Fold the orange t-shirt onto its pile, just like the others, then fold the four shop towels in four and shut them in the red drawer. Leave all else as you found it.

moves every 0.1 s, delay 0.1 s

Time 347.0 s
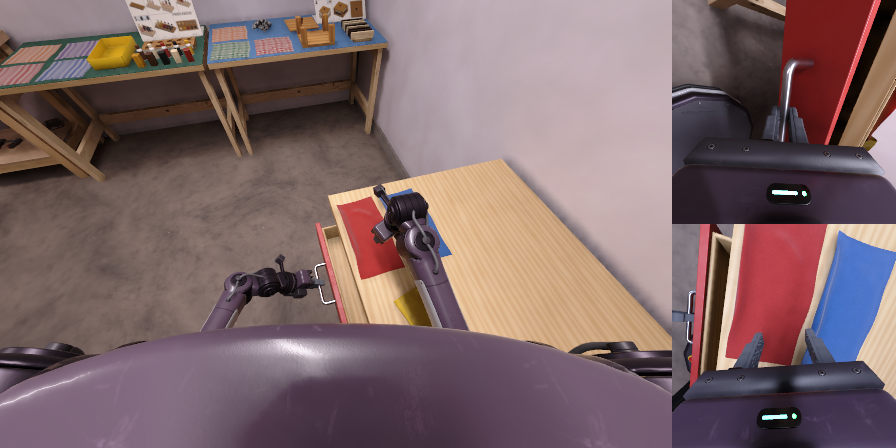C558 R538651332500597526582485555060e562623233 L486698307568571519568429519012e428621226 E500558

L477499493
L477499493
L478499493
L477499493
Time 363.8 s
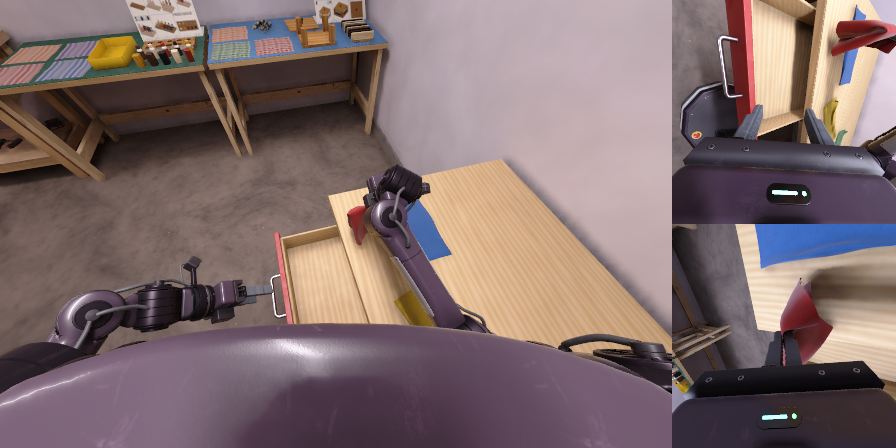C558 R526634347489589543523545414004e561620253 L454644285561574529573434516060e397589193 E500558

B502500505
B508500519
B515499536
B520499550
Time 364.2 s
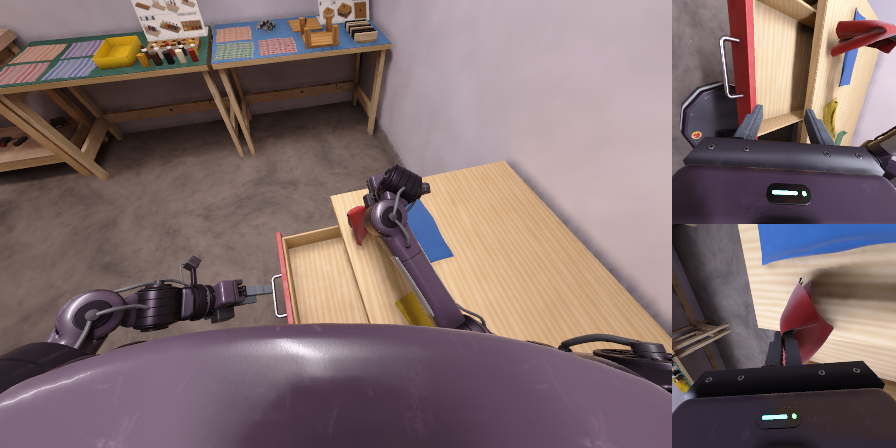C558 R526634347488589544523545414004e561621254 L454643285561574529573434515060e396589194 E500558

B523500557
B523500556
B519499546
L501499497 B511499529
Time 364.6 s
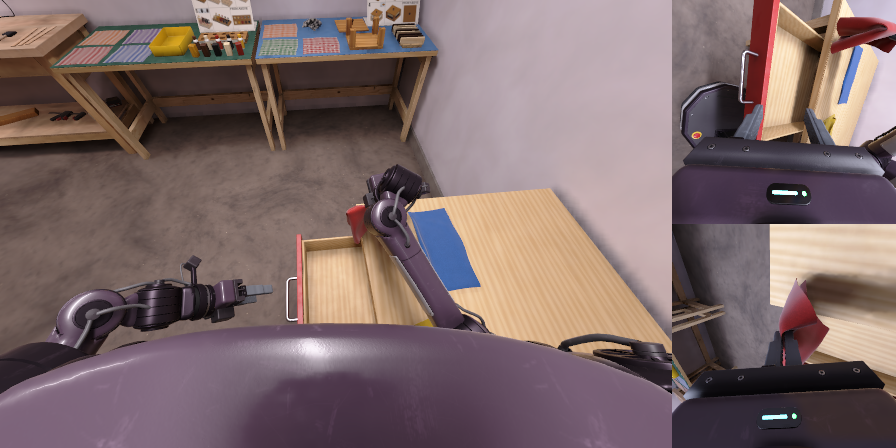C558 R526634347489589543523545414004e561620253 L454644285561574529573434516060e396589192 E500558

hold
hold
hold
hold
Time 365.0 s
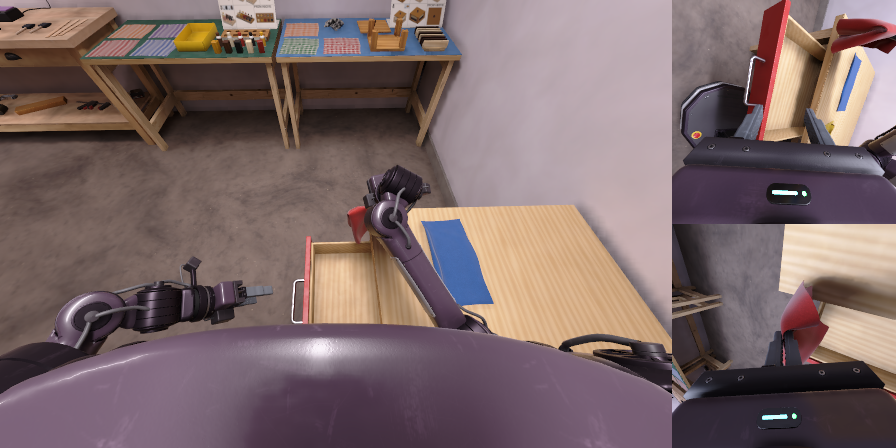C558 R526634346489589543523545414004e562620253 L454644284561574529573434515060e397589192 E500558

hold
hold
hold
hold
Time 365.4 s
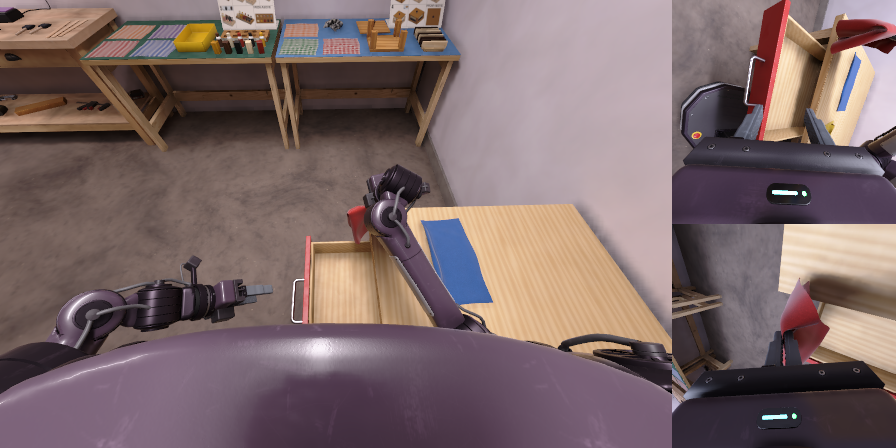C558 R526634347489589543523545414004e561620253 L454644285561574529573434516060e397589193 E500558

hold
hold
hold
hold
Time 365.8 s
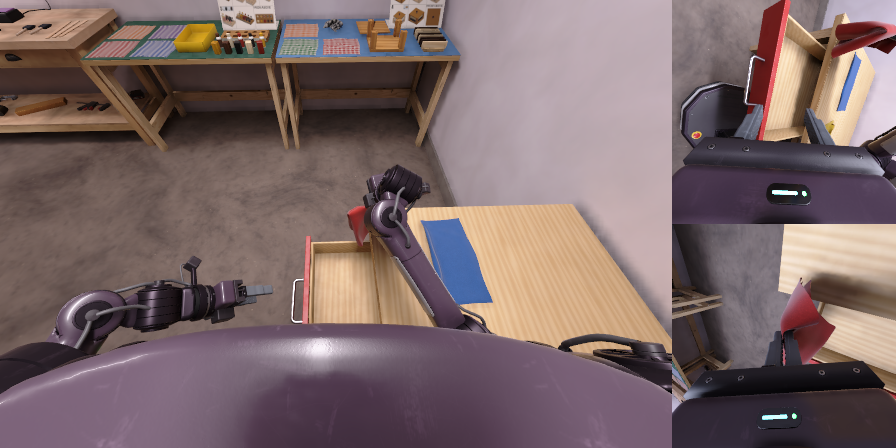C558 R526634347489589543523545414004e561620253 L454644285561574529573434515060e397589193 E500558

hold
hold
hold
hold
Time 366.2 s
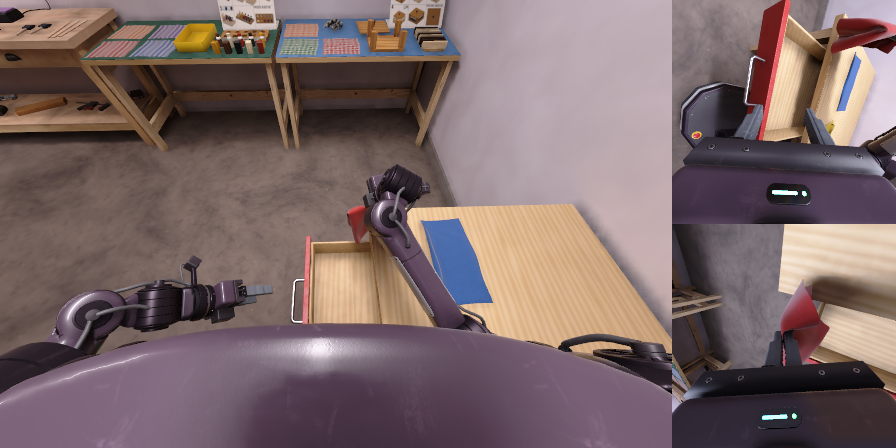C558 R526634347489589543523545414004e561620253 L454644285561574529573434515060e397589193 E500558

hold
hold
hold
hold
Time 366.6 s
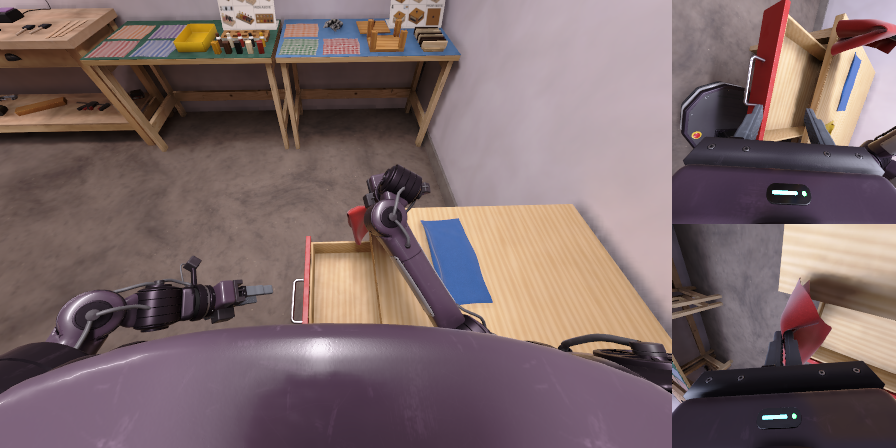C558 R526634347489589543523545414004e561620253 L454644285561574529573434515060e397589193 E500558

hold
hold
hold
hold
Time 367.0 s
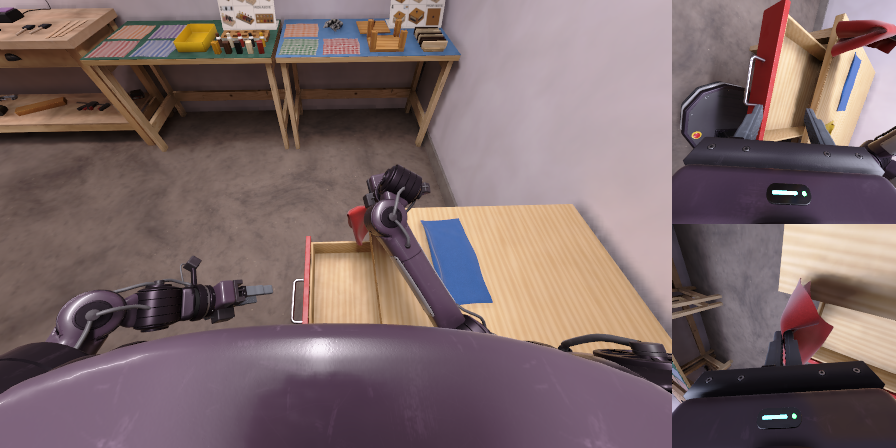C558 R526634347489589543523545414004e561620253 L454644285561574529573434515060e397589193 E500558

hold
hold
hold
hold
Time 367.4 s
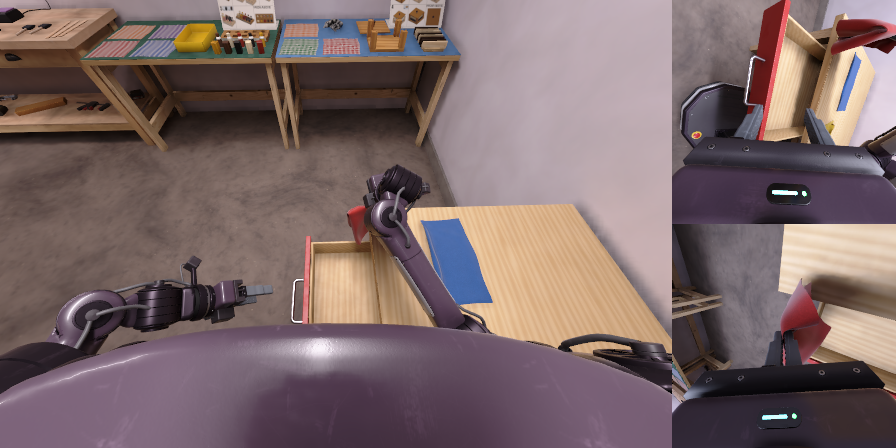C558 R526634347489589543523545414004e561620253 L454644285561574529573434515060e397589193 E500558

hold
hold
hold
hold
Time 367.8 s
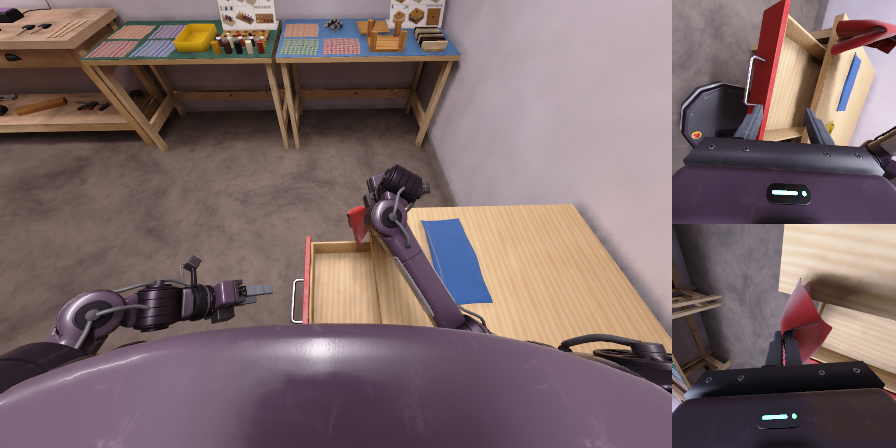C558 R526634347489589543523545414004e561620253 L454644285561574529573434515060e397589193 E500558

hold
hold
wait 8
Re496502493
Re493503488
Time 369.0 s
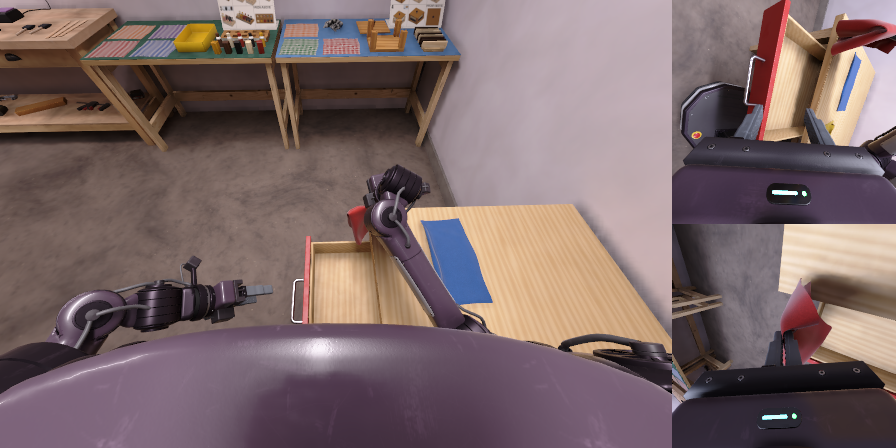C558 R526634347489589543523545414004e561620253 L454644285561574529573434515060e397589193 E500558

Re493503487
Re493503489
Re493502490
Re493502492
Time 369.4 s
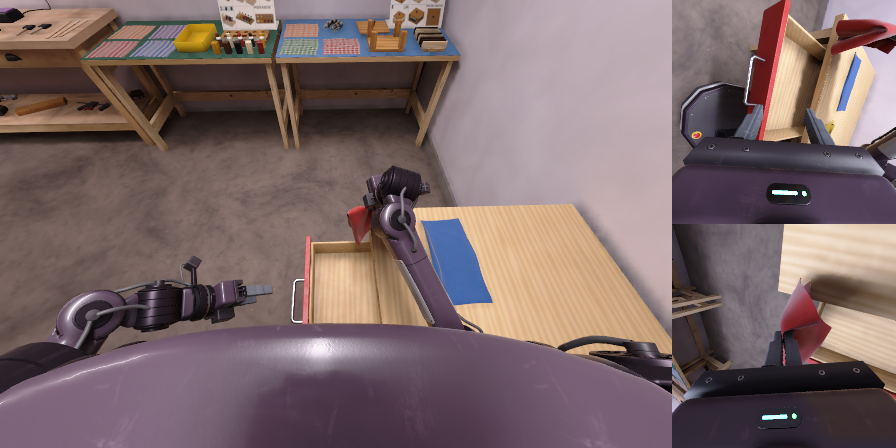C558 R526634347489589543523545414004e559622248 L454644285561574529573434516060e397589193 E500558

Re493502493
Re493501494
R500499499
R493503504499503500500e498499505
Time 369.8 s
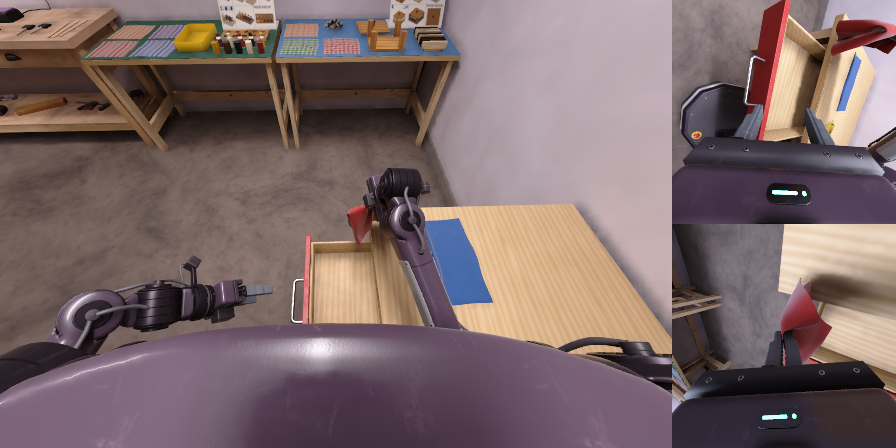C558 R526634347489589543523545414004e556622245 L454644285561574529573434516060e397589193 E500558

R485507509498506500500
R482509512498508500500
R481510512497508500500
R481510512497508500500
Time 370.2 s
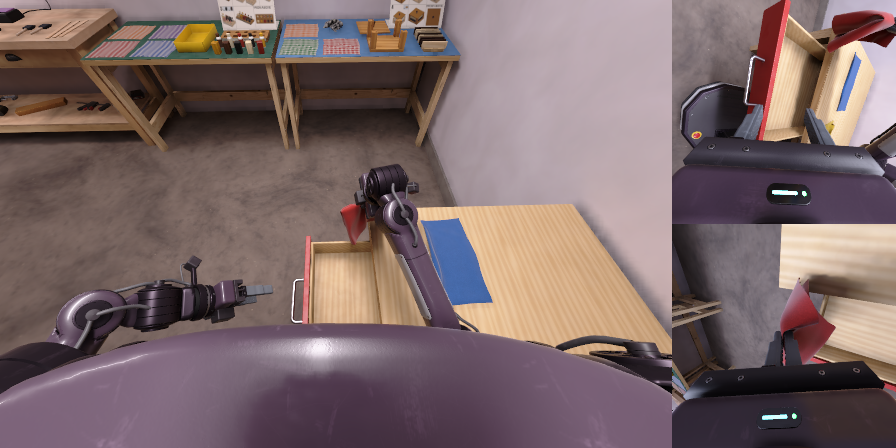C558 R521637351492590542517543411004e557621251 L454644285561574529573434516060e397589193 E500558

R480510512498508500500
R482511511497507500500
R484513510496506500500
R488517508494504500500
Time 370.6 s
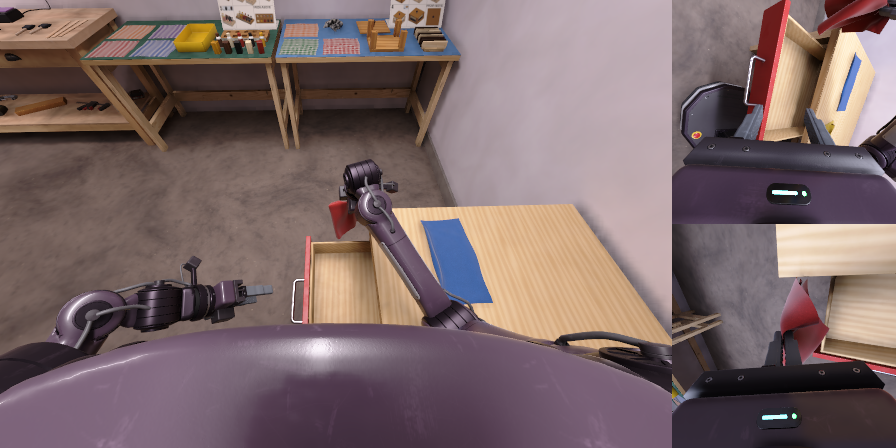C558 R512642356498593538506538408004e556618261 L454644285561574529573434516060e397589193 E500558

R493522507492501500500
R495524506491500500500
R495524505491500500500
R495524505491500500500
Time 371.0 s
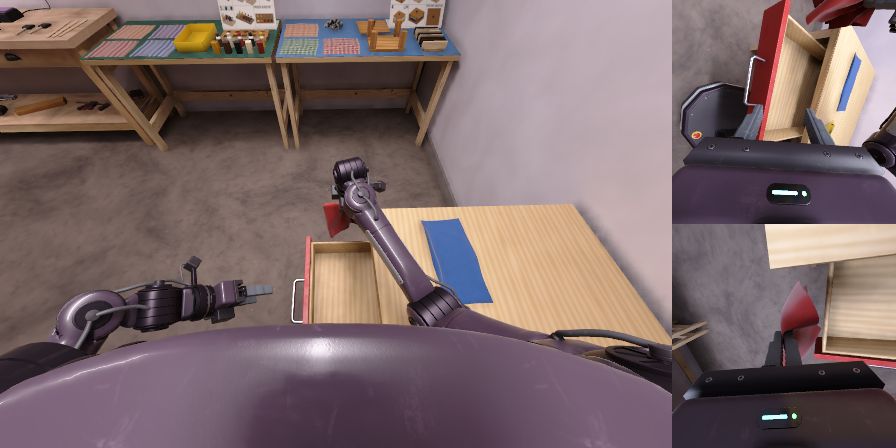C558 R508651360499596527503527404004e549615266 L454644285561574529573434516060e397589192 E500558

R495524505491500500500
R497516503494500500500
R499505500
hold
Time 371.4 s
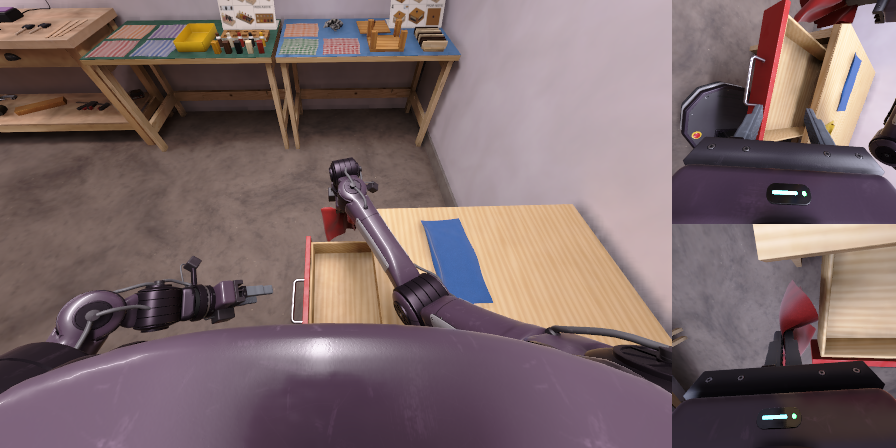C558 R506661362500599514503514401004e542611271 L454644285561574529573434516060e397589192 E500558

R502499498500500500500
hold
R501499500
hold
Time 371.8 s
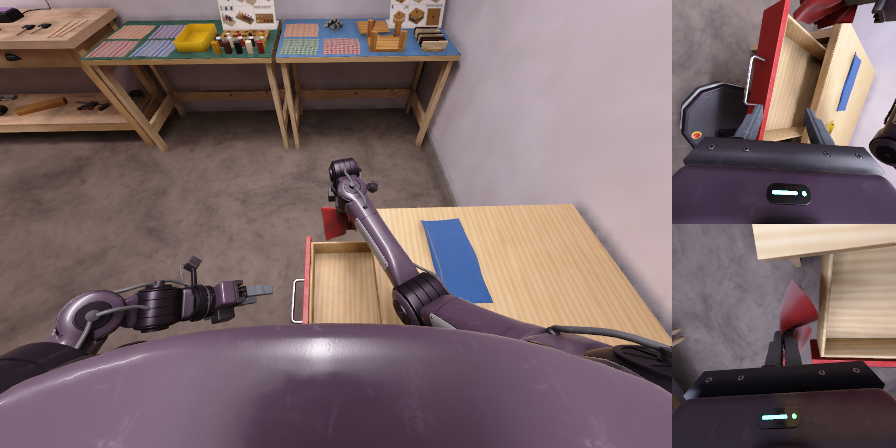C558 R506661362500599514503514401004e542611272 L454644285561574529573434515060e397589192 E500558

hold
hold
hold
hold
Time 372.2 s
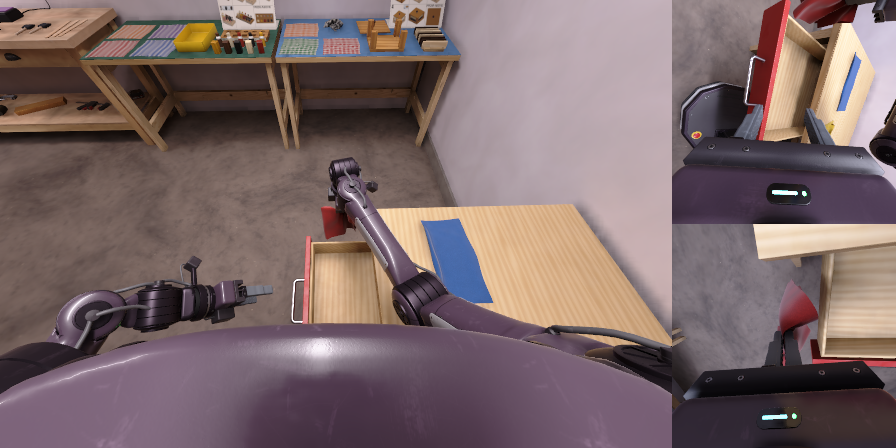C558 R506661362500599514503514401004e542611272 L454644285561574529573434515060e397589192 E500558

hold
hold
hold
hold
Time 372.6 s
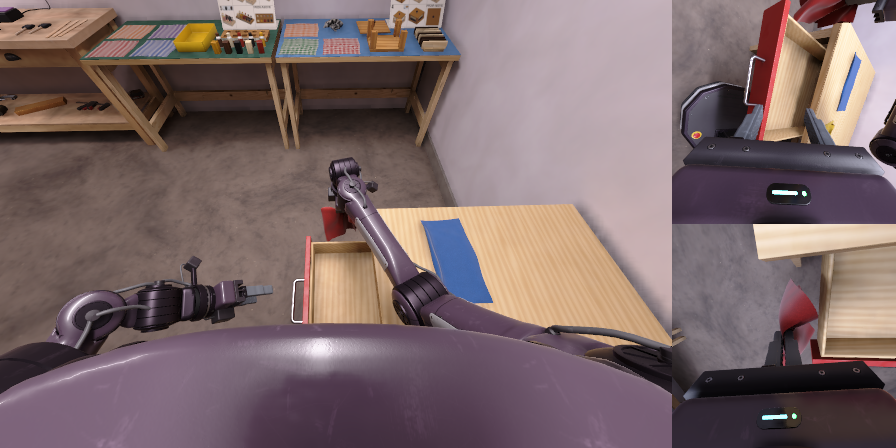C558 R506661362500599514503514401004e542611272 L454644285561574529573434516060e397589192 E500558

hold
hold
hold
hold
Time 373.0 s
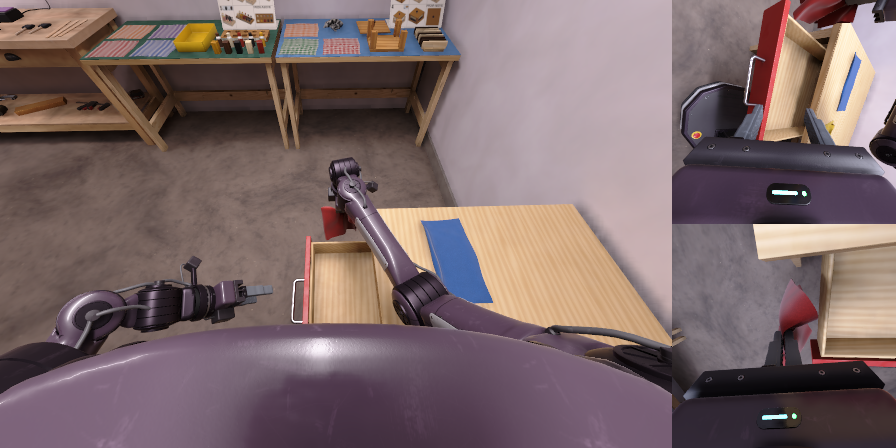C558 R506661362500599514503514401004e542611272 L454644285561574529573434515060e397589192 E500558

hold
hold
hold
hold
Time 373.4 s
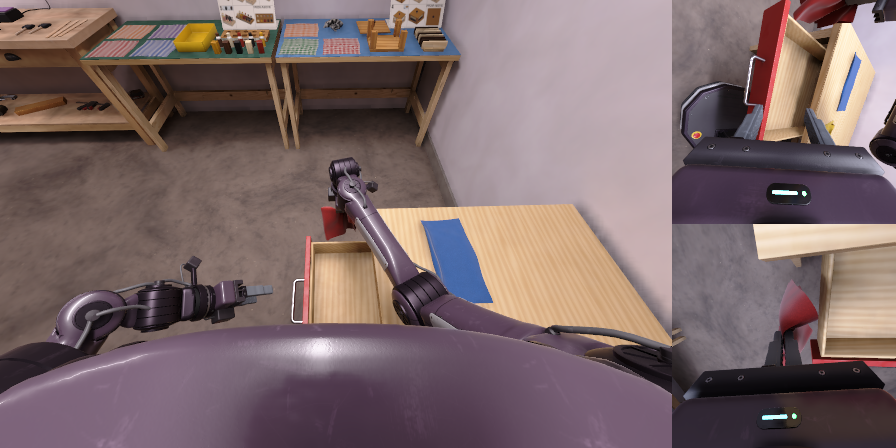C558 R506661362500599514503514401004e542611272 L454644285561574529573434515060e397589192 E500558

hold
hold
hold
hold
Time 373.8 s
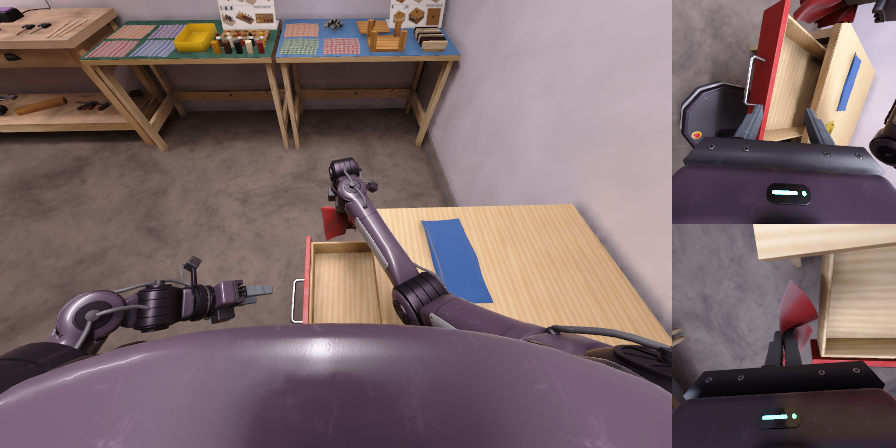C558 R506661362500599514503514401004e542611272 L454644285561574529573434515060e397589192 E500558

hold
R504507499501500500500
R508515499502500500500
R510518497502500500500
R508515496503500501500
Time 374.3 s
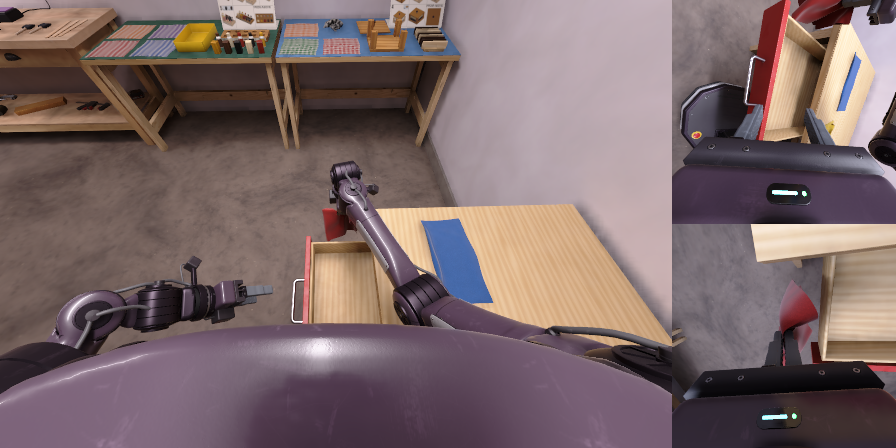C558 R507665362500599515503515401004e542612271 L454644285561574529573434515060e397589192 E500558

R503512490504500501500
R500509485505500500500
R498508482506500500500
R498508482505500500500
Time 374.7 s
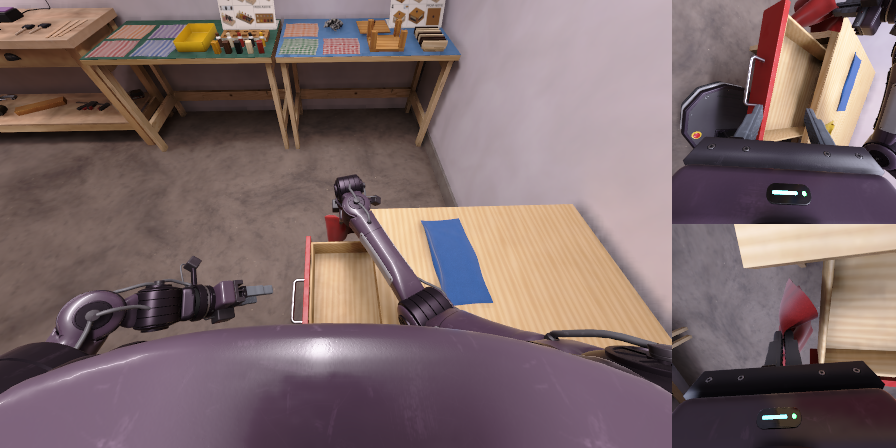C558 R509671359499598521503521402004e545616264 L454644285561574529573434515060e397589192 E500558

R498508482505500500500
R498508482505500500500
R499508481505500500500
R498507482505500501500
